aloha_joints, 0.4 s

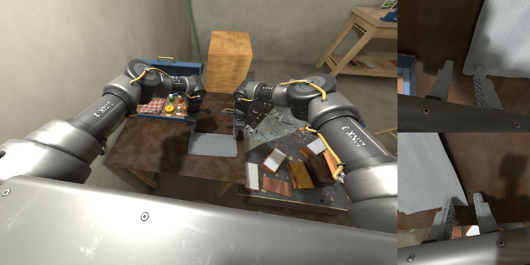R joints 85 3 -125 57 -63 21 -123, 575 -139 28, -16 -1 -99, 99 1 -16, 29. L joints 84 0 -124 56 -63 21 60, 570 108 28, -16 1 -99, -99 0 16, 31. Torso joints 793. Head 8 56. Camera 121 10 677, 55 8 -83, 14 -99 0
[1.470, 0.002, -2.170, 0.970, -1.098, 0.375, 1.044, 0.28, 1.476, 0.059, -2.177, 0.990, -1.095, 0.371, -2.148, 0.27, 0.793, 0.141, 0.979]

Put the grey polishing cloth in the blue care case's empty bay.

[1.565, 0.067, -2.115, 1.228, -1.075, 0.207, 1.032, 0.31, 1.584, 0.217, -2.089, 1.334, -1.095, 0.166, -2.007, 0.27, 0.793, 0.142, 0.978]
